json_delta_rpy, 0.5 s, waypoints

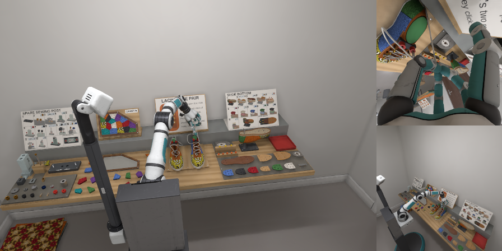R 723 -319 231, 0 -52 -85, -13 -84 52, 0, tips 0 -6 135, 89 -29 145, 6 4 137, -5 4 137, -89 -29 145. Base. Camera -838 -131 1203, 85 -6 -53, -10 -99 -5

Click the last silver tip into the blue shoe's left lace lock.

{"arm": {"position": {"x": 1.9, "y": -4.7, "z": 25.9}, "rotation": {"roll": -0.1, "pitch": -0.6, "yaw": -0.6}, "thumb": {"thumb_x": 0.0, "thumb_y": 12.0, "thumb_z": -10.3}, "index": {"index_x": 0.1, "index_y": 0.0, "index_z": -0.1}, "middle": {"middle_x": -9.9, "middle_y": -9.0, "middle_z": -9.4}, "ring": {"ring_x": 9.6, "ring_y": -9.8, "ring_z": -10.4}, "little": {"little_x": 0.3, "little_y": 0.1, "little_z": -0.4}}, "base": {"forward": 0.1, "left": 0.0, "turn_left": 0.0}}
